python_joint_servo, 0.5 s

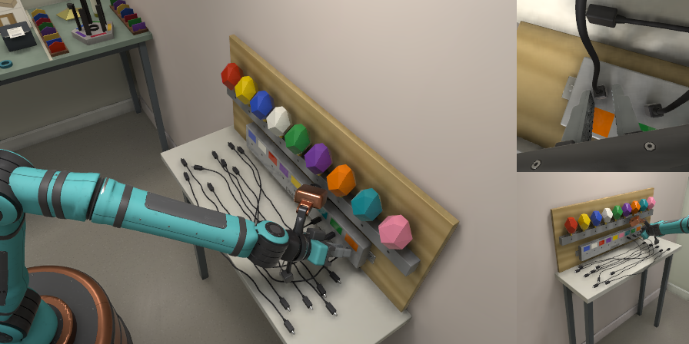R joints 11 18 97 73 14 -114, 989 -123 900, 88 7 -47, -32 80 -50, 22. Camera 681 -624 1761, 13 68 -72, 98 -18 0
arm.servo_j([0.186, 0.306, 1.690, 1.282, 0.240, -1.997])
arm.gripper.move(0.022)

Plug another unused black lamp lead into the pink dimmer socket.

arm.servo_j([0.196, 0.275, 1.713, 1.267, 0.252, -1.985])
